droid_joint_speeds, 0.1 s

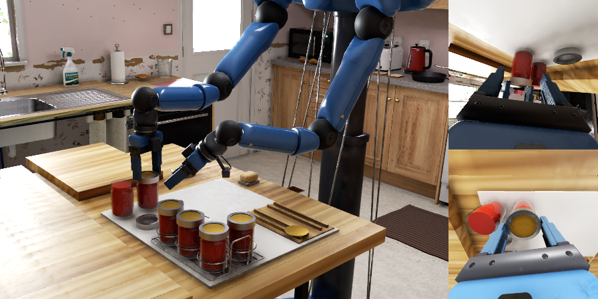R joints -9 48 50 0 -98 -91, 684 -116 120, 0 0 -100, -98 -18 0, 69. L joints -17 20 84 28 -65 -38, 633 -50 109, 45 -58 -68, 79 61 -1, 76. Torso joints 835. Base. Camera 1488 1167 669, -62 -72 -30, -76 65 1

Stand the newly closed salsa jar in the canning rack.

[0.00, 0.00, 0.00, 0.00, 0.00, 2.08, 0.36, 0.00, 0.00, 0.00, 0.00, 0.00, 0.00, 0.19, 0.000, 0.000, 0.000, 0.00]
